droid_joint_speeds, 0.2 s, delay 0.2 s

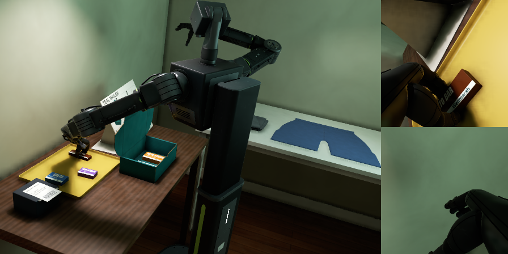R joints 40 107 -19 127 59 -38 56, 489 -371 561, 64 0 -77, 77 0 64, 81, tips 13 -10 103, 18 89 104, 3 90 105, -11 90 102, -24 88 86. L joints 50 40 -81 64 107 -33 -81, 557 208 18, 24 6 -97, -23 97 0, 29, tips 13 -17 104, 18 -59 105, 3 -59 105, -11 -58 102, -23 -55 92. Torso joints 818. Base. Camera -734 1162 913, 53 -75 -40, -77 -62 13

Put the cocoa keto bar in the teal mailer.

[0.00, 0.00, 0.00, 0.00, 0.00, 0.00, 0.00, 0.00, 0.000, 0.000, 0.000, 0.000, 0.000, 0.000, 0.000, 0.000, 0.000, 0.000, 0.000, 0.000, 0.000, 0.000, 0.000, 0.36, 0.47, -0.20, 0.97, -0.36, 0.15, 0.61, 0.82, 0.000, 0.000, 0.000, 0.000, 0.000, 0.000, 0.000, 0.000, 0.000, 0.000, 0.000, 0.000, 0.000, 0.000, 0.000, 0.000, 0.000, 0.000, 0.00]
